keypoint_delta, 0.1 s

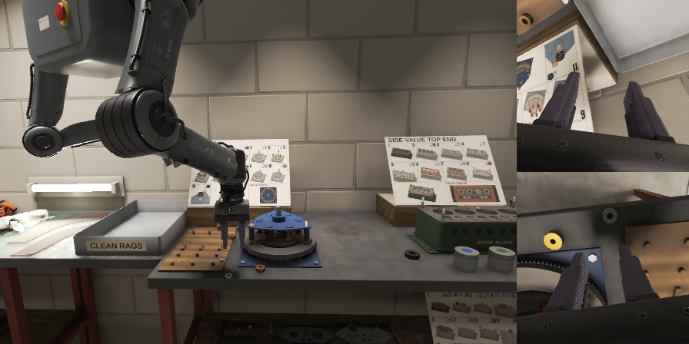R -78 340 757, 0 100 1, -100 0 -3, 37. L -356 160 1141, 22 95 24, -75 0 66, 52. Base. Camera 419, 0 18 98, 100 2 0

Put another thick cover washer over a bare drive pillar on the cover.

R488533479500500504500500496 L500500500500500501500500501 B500500500
